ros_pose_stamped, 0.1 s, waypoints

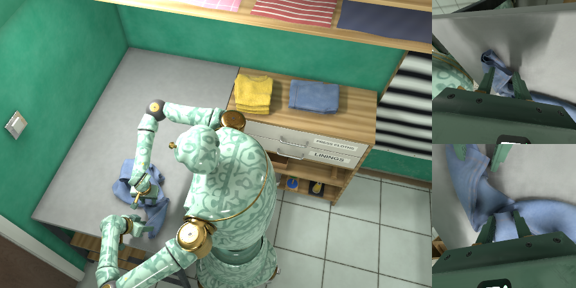R 392 46 39, 1 1 -100, 98 18 1, 40. L 360 151 22, -37 -40 -84, 91 -33 -25, 38. Base. Camera -107 565 1501, 17 -51 -84, -96 -28 -2
right_pose: {position: {x: 0.3921, y: 0.0462, z: 0.0389}, orientation: {x: -0.640, y: -0.768, z: -0.005, w: 0.000}}
right_gripper: {position: 0.0399}
left_pose: {position: {x: 0.3604, y: 0.1514, z: 0.0223}, orientation: {x: 0.764, y: 0.577, z: -0.282, w: 0.051}}
left_gripper: {position: 0.0384}
base: {forward: 0.0000, left: 0.0000, turn_left: 0.000}

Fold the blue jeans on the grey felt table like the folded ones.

right_pose: {position: {x: 0.3929, y: 0.0455, z: 0.0391}, orientation: {x: -0.635, y: -0.773, z: -0.002, w: 0.004}}
right_gripper: {position: 0.0299}
left_pose: {position: {x: 0.3607, y: 0.1513, z: 0.0224}, orientation: {x: 0.764, y: 0.577, z: -0.282, w: 0.052}}
left_gripper: {position: 0.0294}
base: {forward: 0.0000, left: 0.0002, turn_left: 0.001}
